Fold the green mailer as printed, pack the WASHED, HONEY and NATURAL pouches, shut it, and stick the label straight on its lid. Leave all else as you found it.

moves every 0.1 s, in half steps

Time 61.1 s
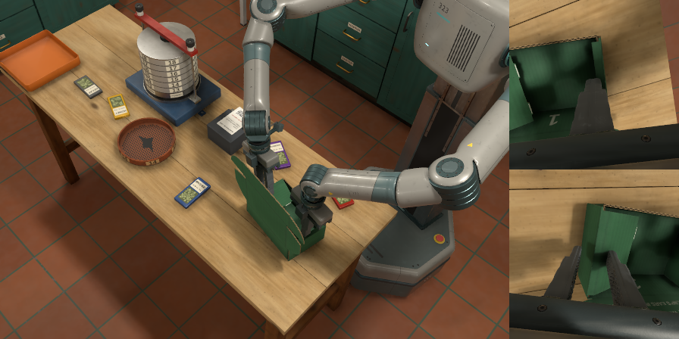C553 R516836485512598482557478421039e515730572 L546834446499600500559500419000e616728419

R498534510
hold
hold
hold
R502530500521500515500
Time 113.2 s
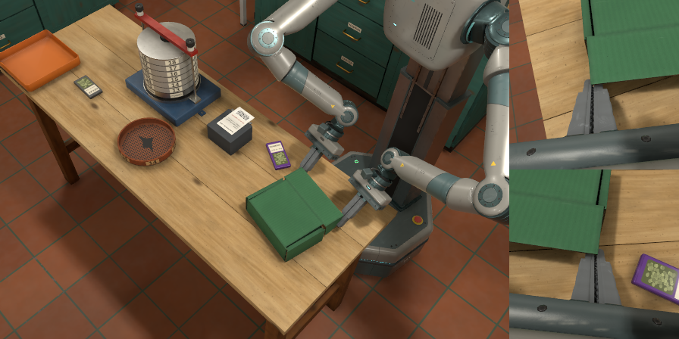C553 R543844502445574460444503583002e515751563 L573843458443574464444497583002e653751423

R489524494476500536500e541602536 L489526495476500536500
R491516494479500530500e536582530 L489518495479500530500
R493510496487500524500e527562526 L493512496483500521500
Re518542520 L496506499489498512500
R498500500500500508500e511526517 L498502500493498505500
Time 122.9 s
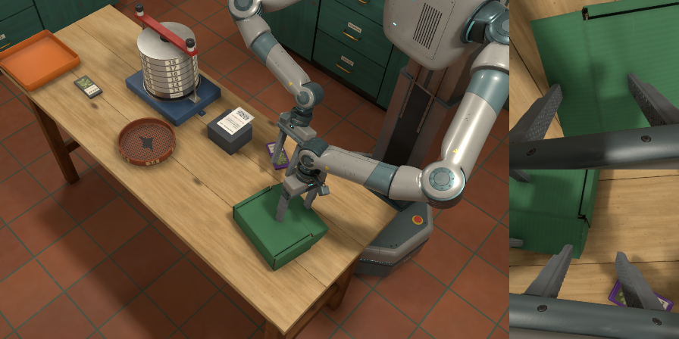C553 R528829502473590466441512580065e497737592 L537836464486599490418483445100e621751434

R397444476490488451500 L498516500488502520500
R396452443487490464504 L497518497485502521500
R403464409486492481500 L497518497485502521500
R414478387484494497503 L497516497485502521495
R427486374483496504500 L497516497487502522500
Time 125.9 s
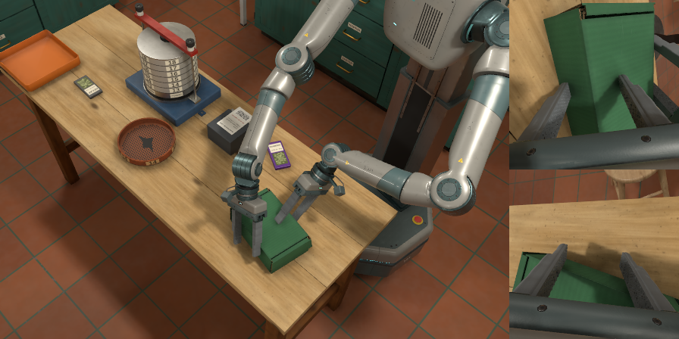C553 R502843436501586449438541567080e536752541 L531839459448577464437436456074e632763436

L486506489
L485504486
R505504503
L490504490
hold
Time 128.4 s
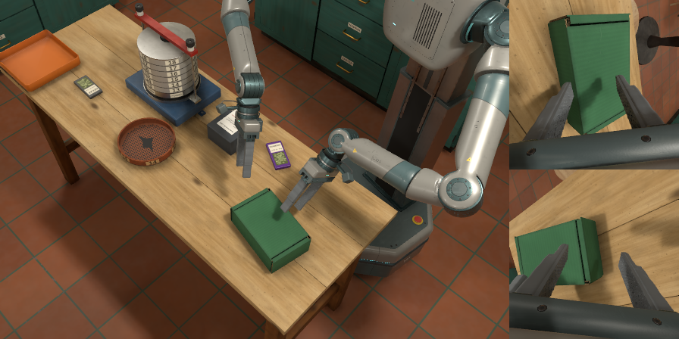C553 R498816493493587450481548586077e493729606 L534823459449579467440440447065e634756430

R502486660498546481500e499500653 L490486441561442521500
R502486660498546481500 L490484441563438522487
R502486660498546481500 L488482440564438518500
R502484660498546483500 L488482440562436516487
R502486660498546483500 L488482440563436514500
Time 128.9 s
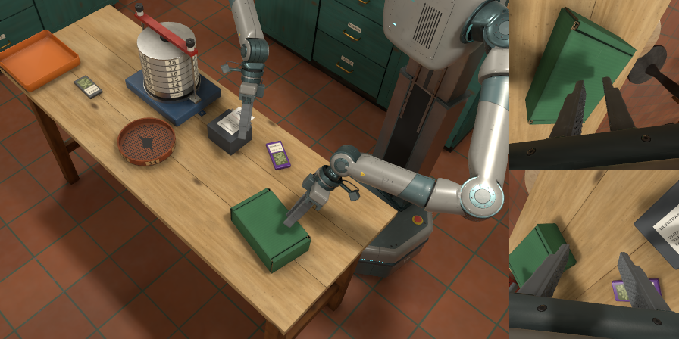C553 R498812527488587452518550585074e495728640 L531820446449584482482469407026e644757427

R502486660496546483496 L488482440563436510487
R502486660496546483500 L490482441562436507500
R502486660496546483500 L488482440562436505487
R502484658494546482500 L490482441561434501500
R503488629495538487500 L492486451551446501500e496496499
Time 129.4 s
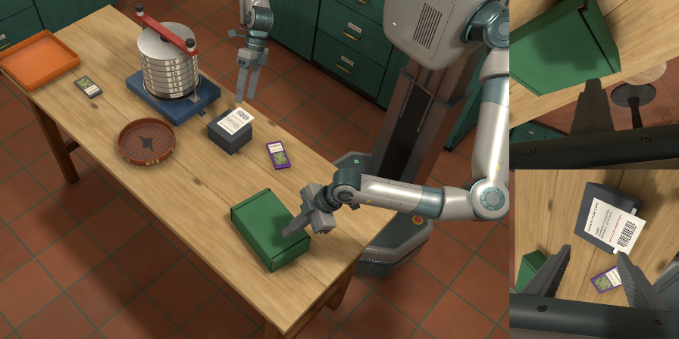C553 R498809562482587454552548571070e508723674 L529816433450586498531516406000e647758427

R501492578 L496490472531468501500
R502498529
hold
hold
hold
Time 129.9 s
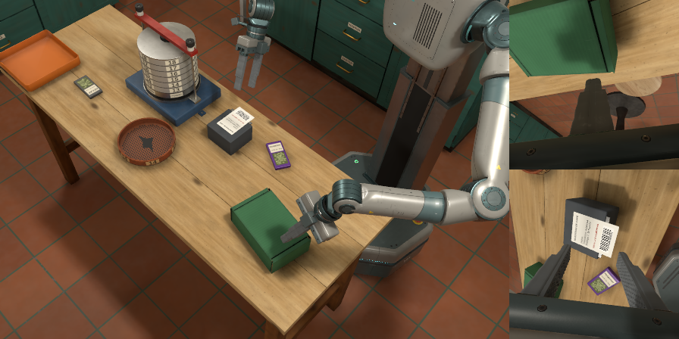C553 R497808572481587454560547564070e514720683 L528815429449586503543528414000e647757427

hold
hold
hold
L504502501
R502502500500502500500
hold
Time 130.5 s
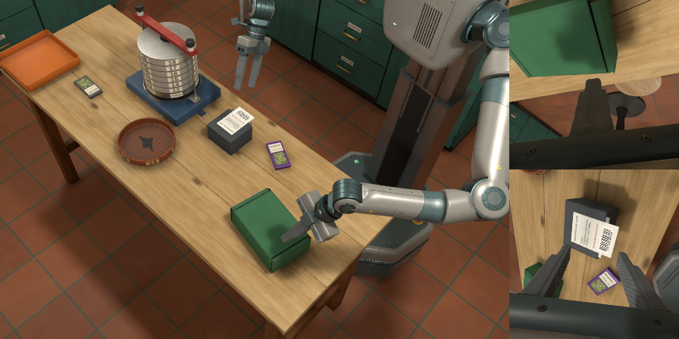C553 R497808572480587455560547564070e514721683 L528815429449586502543528414000e647757427

L502500500
hold
R502504500498500502500
R504522499492500508500
R507544495484500515500
R510562494479500520500
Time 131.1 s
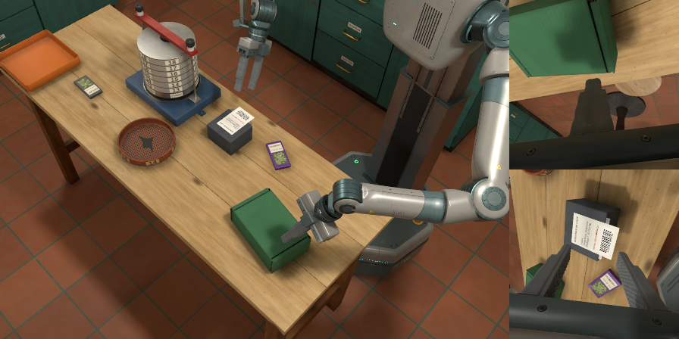C553 R498811571477584451559552562070e515722683 L528815429449586502543528414000e647757427

R508566490477500522500
R505566485479500520500
R499564477482500517500
R490562469e490552469
R483554464e484546460
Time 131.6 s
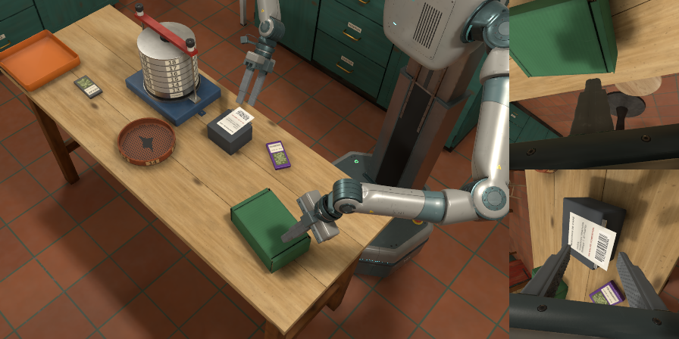C553 R498825568466573440551567553070e516734681 L528815429449586502543528414000e647757427

R488536473e485530466
R493518486500502502460e492516482
R498506498500502502460
R502500500500500502460
R500500500500500500463
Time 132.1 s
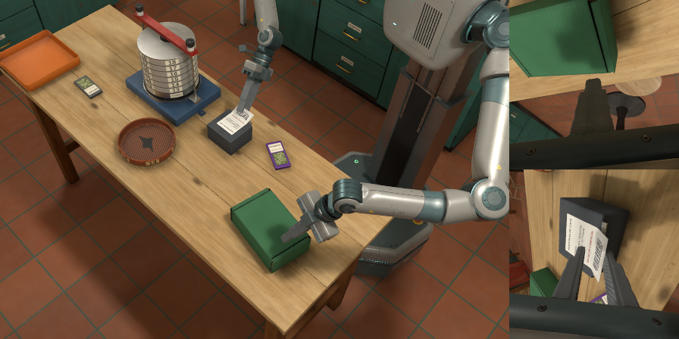C553 R496830564465572440551568553028e514738677 L528814430449586502543528414000e647757427

hold
R502502500500500500500
R502492500
R500450500
R498406489
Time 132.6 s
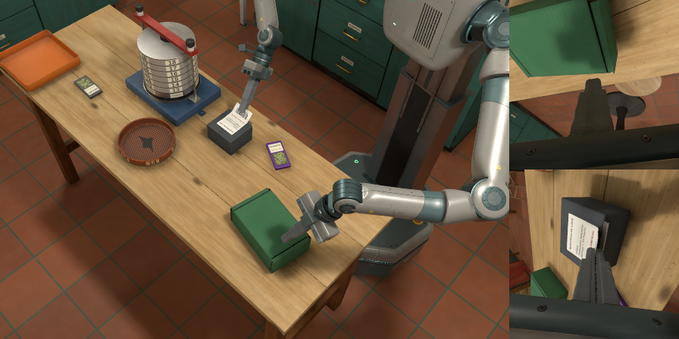C553 R495828564465572440551568553000e514736678 L528815429449586502543528414000e647757427

R503398458500502500500
R512416419500504500500
R523450384500504500500
R531474366500506500500e442552371
R539488359500508500500e446562351
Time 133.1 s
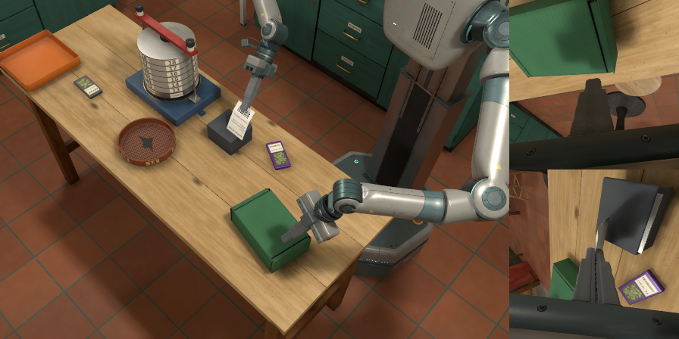C553 R498812546464572441552568552000e507737666 L528815429449586502543528414000e647757427

R541490358500508502500e455562341
R541490358500508502500e464556335
R541490358500508502500
R539492357500508500500
R541492358498508500500
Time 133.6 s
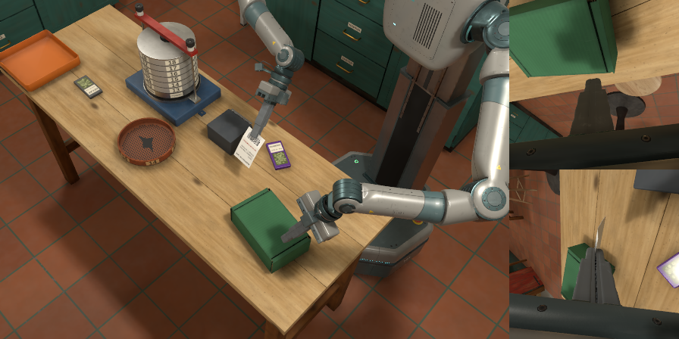C553 R507810515460572443555568548000e499749630 L528815429449586502543528414000e647757427

R539490357498508500500
R541490359e517522338
R541490359500506500500e523512339
R541490359500508502500e532508343
R541492359500508500500
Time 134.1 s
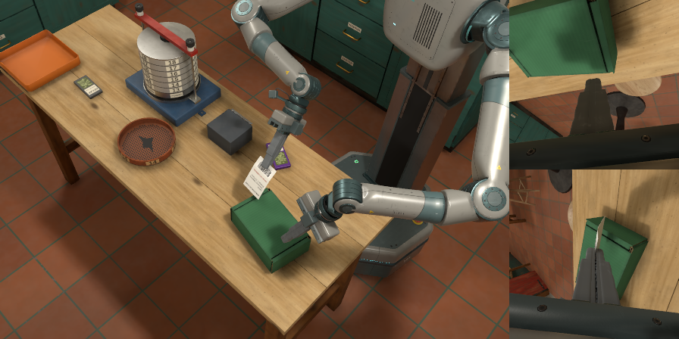C553 R515808484458572445558568545000e503754595 L528815429449586502543528414000e647757427

R538494361500508500500
R533510368500506500500
R523524384498506502500
R512526425
R506516464
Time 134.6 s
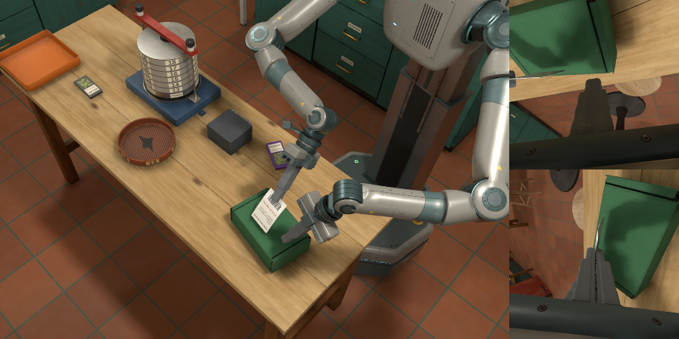C553 R522810457455572448560568542000e515756568 L528815429449586502543528414000e647757427

hold
hold
hold
hold
hold
hold
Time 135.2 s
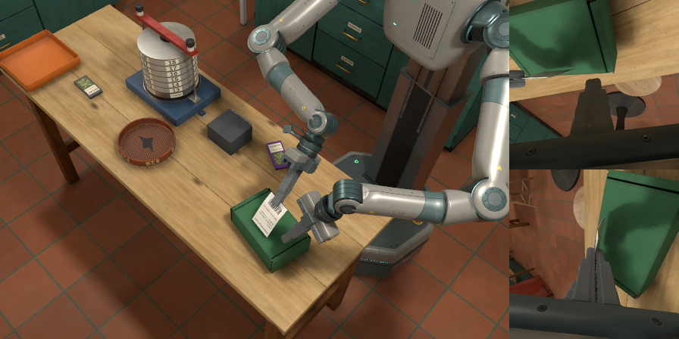C553 R522810455455572447560569542000e516757568 L528815429449586502543528414000e647757427

R499500504
hold
hold
hold
R505524505 L478514528
R510548508 L455528556
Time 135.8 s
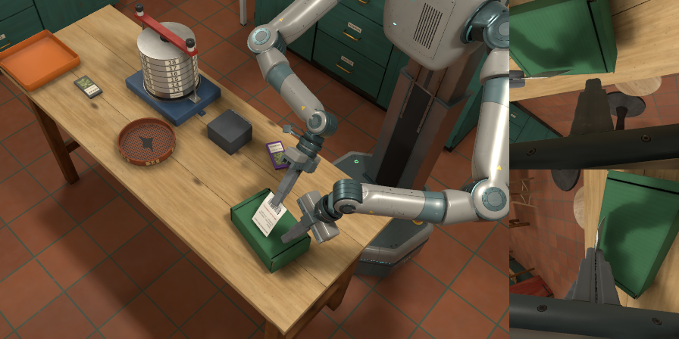C553 R522810456455572447560569542000e516757568 L528815429449586502543528414000e647757427

R516568512e515530505 L438540579
R519570514 L435546580
R519568514500500500500 L440554577
R521566515 L450562569
R514546511 L467558546
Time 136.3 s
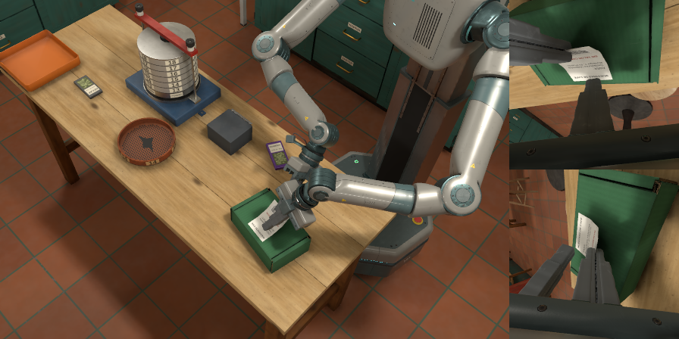C553 R525826458455572447560568542000e520765570 L514826446450586503543528414000e633765436

R507524508500500500510 L485548523
R502502502 L496530507
R502494502
hold
R503494505
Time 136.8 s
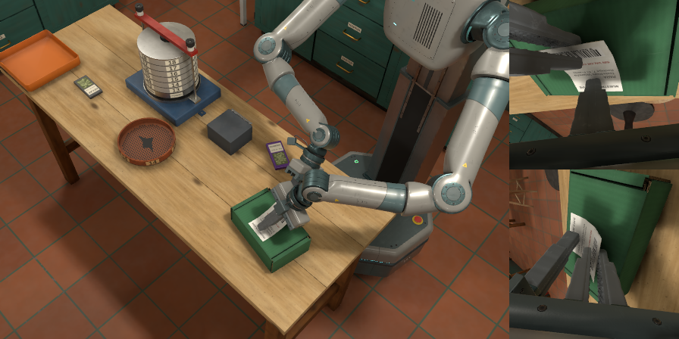C553 R526828459455572447560568542010e520766570 L512832449449586502543528414000e631768439

R513478517
R528456533
R544428551
R554408563e474476517 L505500503
R558396570e473470512 L518488512
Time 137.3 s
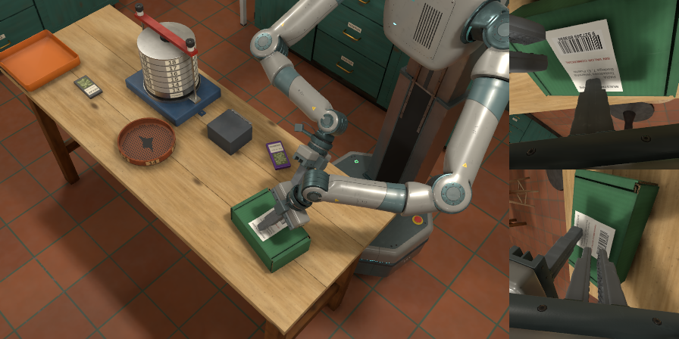C553 R533817466455572447560568542010e517764573 L512832449449586502543528414000e631768439

R560392570e474466505 L534476524
R562392573 L541482527
R559398568 L537496527
R540428550 L525516518e517506498
L514522511
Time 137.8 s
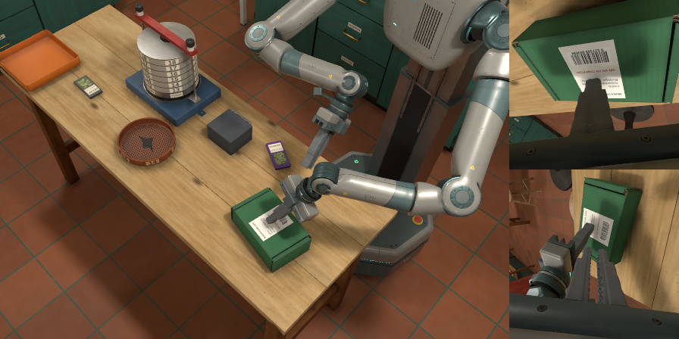C553 R545795480455572447559569542010e513758573 L519830453449586502543528414000e637769438

L521504515
R502500502 L533482526
L543482530
L539496527
L525516518
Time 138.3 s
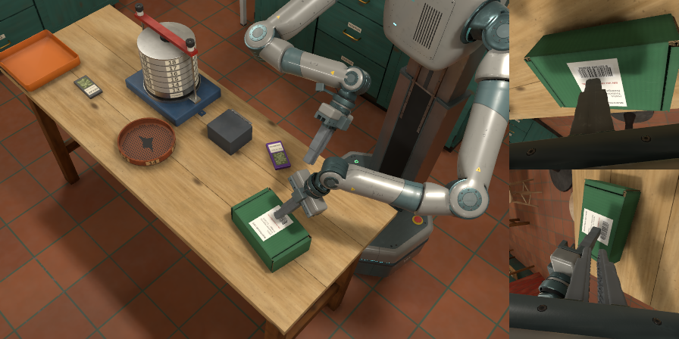C553 R545794481455572447560568542010e513757573 L525829457449586502543528414000e642770436

L510524508
L503520503
L502512502
hold
hold
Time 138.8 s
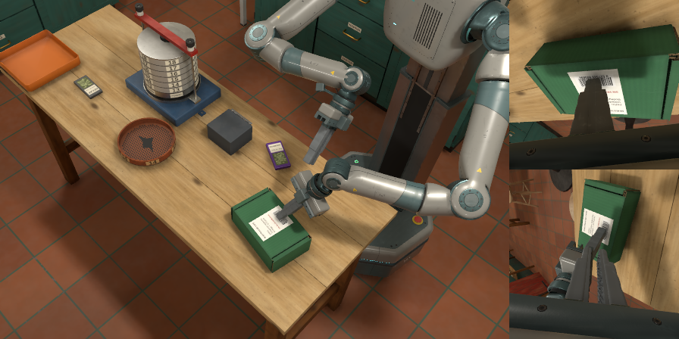C553 R545794481455572447560568542010e513757573 L527832458449586502543528414000e643772437

R502500502500500500540 L503474503
R502500502500500500540 L506446501500500500523
R502500502500500500538 L512426482
L519428461500500500528
L523430443e523450460
